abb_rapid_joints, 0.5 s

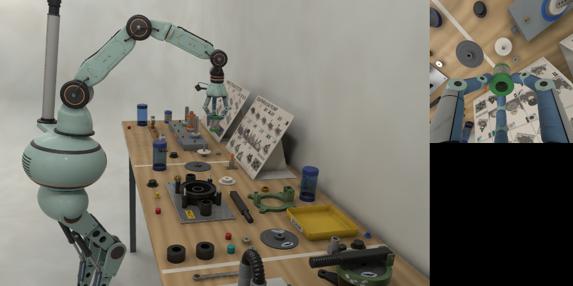R joints 31 31 78 4 66 -33, 483 -292 200, -1 0 -100, 100 0 -1, 38, tips 0 -26 146, 24 14 146, -23 13 146. Torso joints 289. Base. Camera -621 -1714 641, 59 75 -30, 80 -60 5
MoveAbsJ [31.2,31.1,77.6,3.7,65.9,-32.5], vmax, fine, tool0;
g_MoveTo 37.5;
Set_thumb [0.0,-26.2,146.1];
Set_index [23.6,13.5,145.7];
Set_middle [-23.3,13.4,146.0];
Set_torso [288.9];
Set_base [0.0,0.0,0.0];

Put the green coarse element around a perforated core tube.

MoveAbsJ [31.4,31.1,77.6,3.9,65.9,-32.7], vmax, fine, tool0;
g_MoveTo 23.0;
Set_thumb [0.0,-13.9,141.5];
Set_index [8.8,5.5,138.9];
Set_middle [-8.8,4.7,139.8];
Set_base [13.3,56.1,5.8];
